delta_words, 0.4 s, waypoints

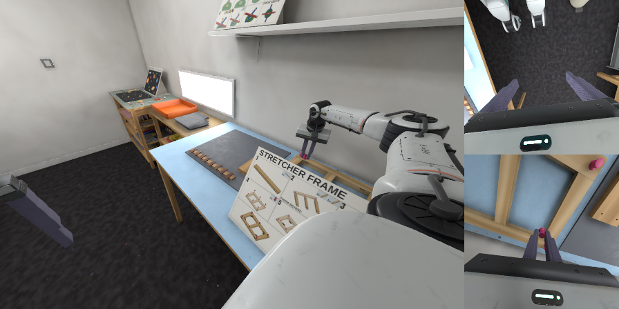R 373 455 639, 11 98 17, -83 0 55, 17. L -331 264 84, 0 100 0, -71 0 -71, 128. Base. Head -45 35. Camera 1352, 0 57 82, 100 0 0

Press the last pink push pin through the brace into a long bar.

R right 129 down 5 near 36 cw 12 close 17 B500500500 E500500
